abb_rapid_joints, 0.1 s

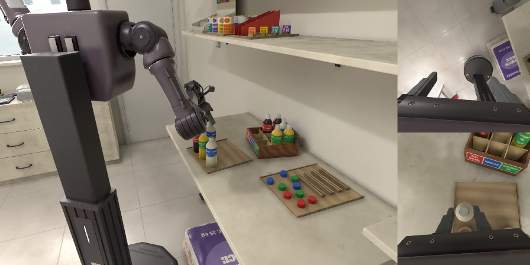R joints -14 28 -9 117 9 -83 55, 444 -331 163, 35 -34 -88, -70 -71 0, 40. L joints -18 137 32 109 -78 44 135, 432 299 506, 0 0 -100, 0 -100 0, 110. Torso joints 936. Base. Camera -700 -607 647, 87 26 -42, 27 -96 -4
T_ROB_R: MoveAbsJ [-14.1,28.3,-9.0,116.5,9.3,-82.7,55.2], vmax, fine, tool0;
T_ROB_R: g_MoveTo 40.1;
T_ROB_L: MoveAbsJ [-17.8,137.2,32.4,109.0,-78.5,43.6,134.7], vmax, fine, tool0;
T_ROB_L: g_MoveTo 110.0;
Set_torso [935.7];
Set_base [0.0,0.0,0.0];

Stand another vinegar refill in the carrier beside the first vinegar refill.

T_ROB_R: MoveAbsJ [-14.3,28.5,-9.7,115.3,9.7,-81.0,55.6], vmax, fine, tool0;
